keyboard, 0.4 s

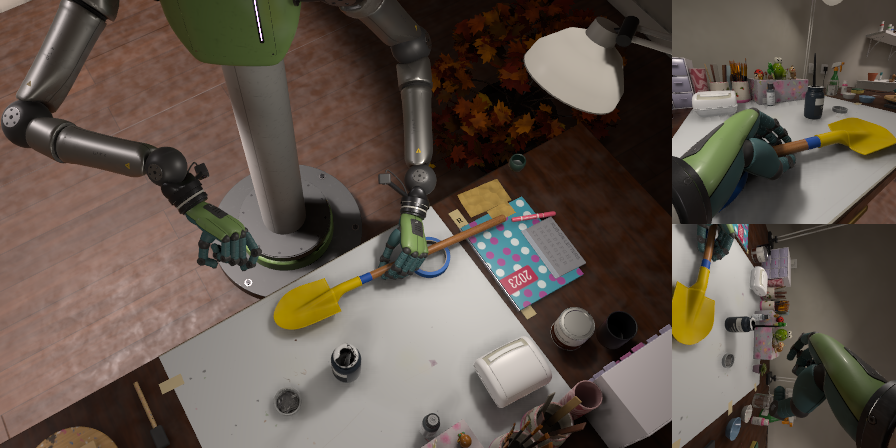R -231 1124 487, -2 68 -73, 97 -16 -17, 29, tips 16 17 107, 16 77 108, 7 44 74, -10 41 66, -22 39 60. L 72 1362 587, -55 64 -54, -34 42 84, 11, tips 15 -32 124, 21 -63 126, 4 -51 125, -12 -50 121, -26 -53 109. Camera 1387, -2 89 46, 100 3 0

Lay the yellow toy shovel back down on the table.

L> z24 thumb 0 9 0 index 0 -7 0 middle 0 -18 0 ring 0 -21 0 little -1 -12 0
